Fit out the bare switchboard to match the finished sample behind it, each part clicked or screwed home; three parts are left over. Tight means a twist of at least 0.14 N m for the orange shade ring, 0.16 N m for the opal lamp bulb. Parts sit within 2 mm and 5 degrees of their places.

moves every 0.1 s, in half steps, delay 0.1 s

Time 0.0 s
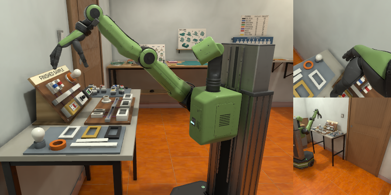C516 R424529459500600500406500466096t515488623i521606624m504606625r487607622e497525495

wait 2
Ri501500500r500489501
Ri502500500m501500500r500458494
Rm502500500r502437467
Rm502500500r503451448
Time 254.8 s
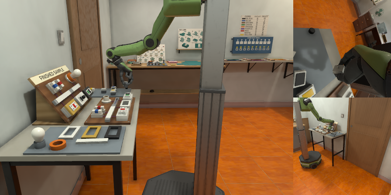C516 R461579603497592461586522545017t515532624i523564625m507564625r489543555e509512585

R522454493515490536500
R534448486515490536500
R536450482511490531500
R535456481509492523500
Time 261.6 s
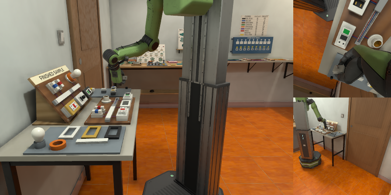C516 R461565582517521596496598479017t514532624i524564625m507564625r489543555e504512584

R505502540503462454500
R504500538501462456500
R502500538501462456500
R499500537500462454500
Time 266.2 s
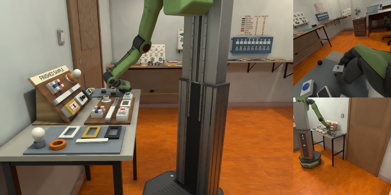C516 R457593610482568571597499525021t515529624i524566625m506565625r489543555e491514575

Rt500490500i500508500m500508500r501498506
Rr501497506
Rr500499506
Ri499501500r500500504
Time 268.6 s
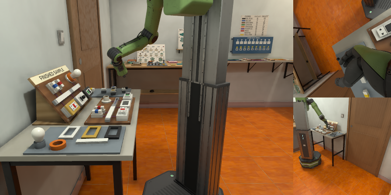C516 R454554603475510596540592501042t515519624i523575625m507576625r490540566e503501599

R487484477495530552500
R484484477495530552500
R483482475492530552500
R483482475490530553500
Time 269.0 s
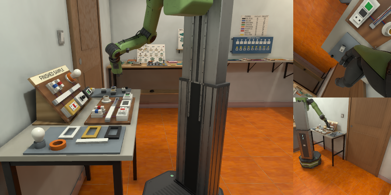C516 R452550598494508600500600492042t515519624i523575625m507576625r490540566e500500599

R480482475489530551500
R478480474489530551500
R476480473486530551500
R475480471485530552500
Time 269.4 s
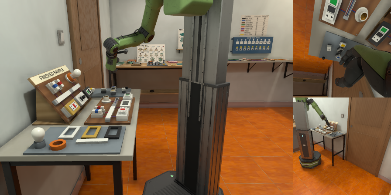C516 R448547592512517598460591489042t515519624i523575625m507576625r490540566e496499600

R474480469483530550500
R472480470482530548500
R471480469481530547500
R471478469479530548500
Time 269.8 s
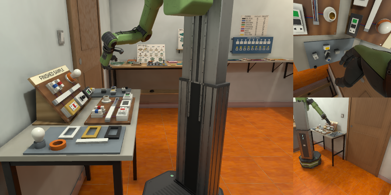C516 R443543585524536590427568492042t515519624i523575625m507576625r490540566e492497600

R470478467477530547500
R469480465476532546500
R469480465474532544500
R469478465474532544500
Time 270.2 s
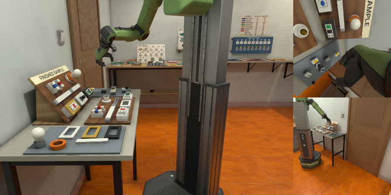C516 R437540577527560576407537503042t515519624i523575625m507576625r490540566e488496600

R471478464473534542500
R472480466472534541500
R471482464469534540500
R472482463468534539500
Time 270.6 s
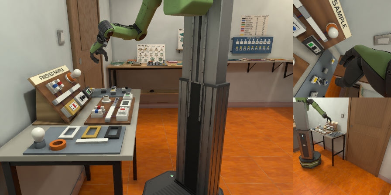C516 R430536569521581555403509523042t515519624i523575625m507576625r490540566e485496599

R474482465467536537500
R475482466468536534500
R475484466467536533500
R477486470468534531500
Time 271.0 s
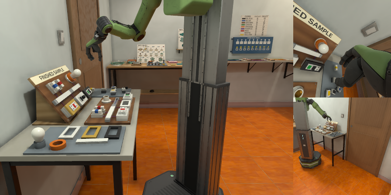C516 R423533560507595529413491548042t515519624i523575625m507576625r490540566e482497596

R480486475472532526500
R484488477476528521500
R489492483481518515500
R495496493491508508500
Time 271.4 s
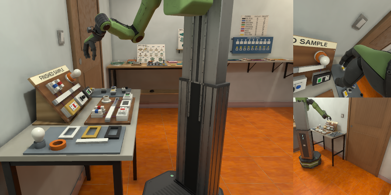C516 R418530553492599508430489570042t515519624i523575625m507576625r490540566e481499593

hold
hold
hold
hold
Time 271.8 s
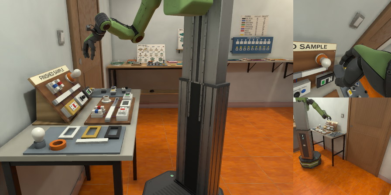C516 R417529552488599504433489573042t515519624i523575625m507576625r490540566e481499593

hold
B498500492
B495500478
B493500461
B490500448
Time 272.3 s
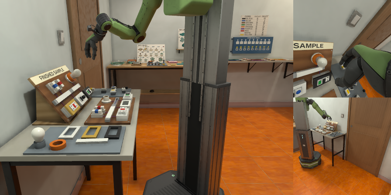C516 R420529558489599505436489576042t515519624i523575625m507576625r490540566e484499595

B488501438
R504500502 B487501431
R503500501 B486501430
B486501433
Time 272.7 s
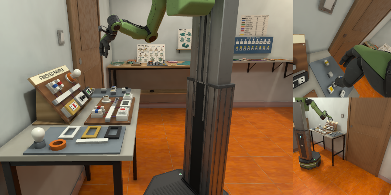C516 R435530587490599507451489587042t515519624i523575625m507576625r490540566e503499609

B488501439
B490501449
B492500462
B496500477
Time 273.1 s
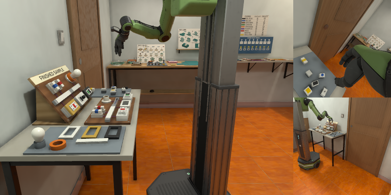C516 R453529608491599509467489594042t515519624i523575625m507576625r490540566e525499619

R496500498
R495500496
hold
hold
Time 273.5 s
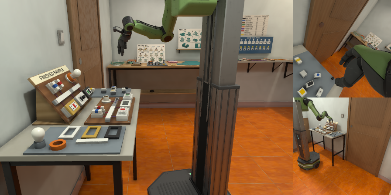C516 R455530611491599509470489595042t515519624i523575625m507576625r490540566e530499621

hold
hold
hold
hold
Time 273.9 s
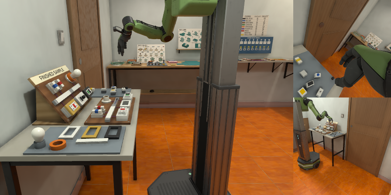C516 R455529611491599509469489595042t515519624i523575625m507576625r490540566e530499621

hold
R500508500e500508500
R502520499e500522500
R502534499e500534500
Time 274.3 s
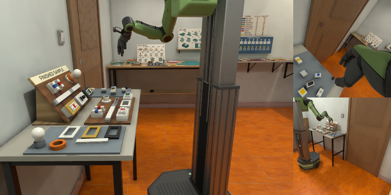C516 R455531611491599509469489595042t515519624i523575625m507576625r490540566e530500621

R499544498e502542499
R497552499e503546498
R499556498e503546498
R502550499e502546499
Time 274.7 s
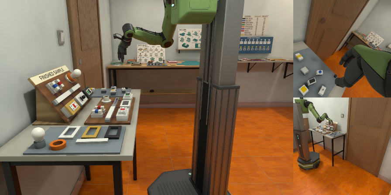C516 R455541611491599508469489595042t515519624i523575625m507576625r490540566e530508621

R502546499e502544499
R499542498e500544500
R499546498e500544500
R499546498e502544499
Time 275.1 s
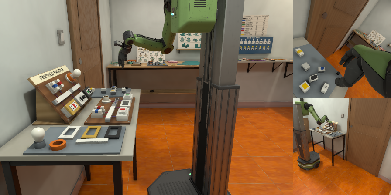C516 R455551611491599508469489595042t515519624i523575625m507576625r490540566e530518621

R501546497e502544499
R501544497e500544500
R499544498e500544500
R499544498e500544500
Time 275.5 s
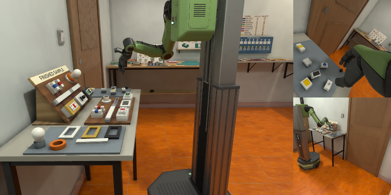C516 R455561611491599508469489595042t515519624i523575625m507576625r490540566e530529621

R499540498e498544501
R500530500e496540501
R500516500e496524501
hold
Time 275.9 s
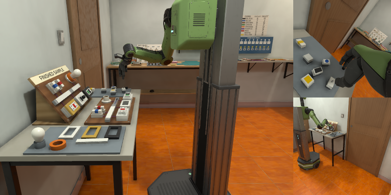C516 R455569611491599509469489595042t515519624i523575625m507576625r490540566e530538621

hold
R502502499
hold
hold
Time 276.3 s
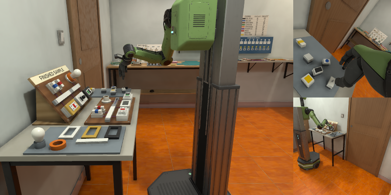C516 R455569611491599509469489595042t515519624i523575625m507576625r490540566e530539621

R502532503495506493500
R503564505492510488500
R503578505490508490500
R504576502490506492500
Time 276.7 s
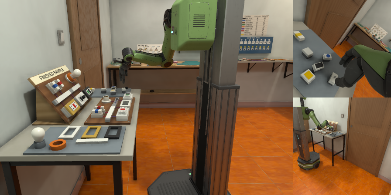C516 R456578611497600505473494596042t515519624i523575625m507576625r490540566e530542618

R504558502492504496500
R501536502
R500516500
hold
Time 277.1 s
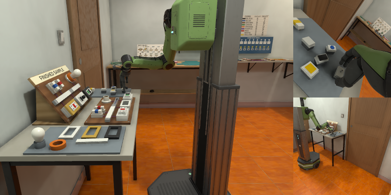C516 R457589612500600500475500597042t515519624i523575625m507576625r490540566e532545614

R501500497500500500500
hold
R500500500
hold
hold
R501500502
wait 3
Rt500508500i500492500m500493500
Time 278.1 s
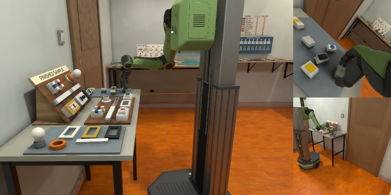C516 R457590612500600500475500597042t515519624i523575625m507576625r490540566e533545614

Rt500503500i500499500m500500501
Rt501511498i500496499m500496499r500500498
Rt500504500i500496500m500495500r501500500
Ri500497500m500495500r500500501
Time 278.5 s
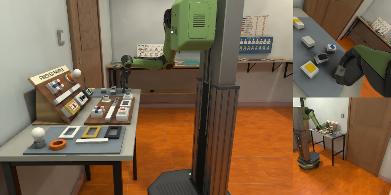C516 R457590612500600500475500597030t515526624i523571625m507572625r490540565e533545614

Rt500502500i500500501m500499500r500500501
Rt501515496i499496499m499497498r500500498
Rt502525491i499491497m499491496r500500497
R500492500t503525491i499488497m499489496r500500497
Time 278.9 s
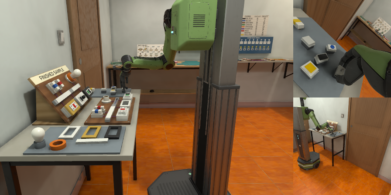C516 R457590612500600500475500597028t515528624i523570625m506571625r490540565e533545614

R502478499503500501500t503525491i499486496m500486495r500500497
R501468497504500499500t502524492r500500497
R499466498504500499500r500500497
R498474501r500500497
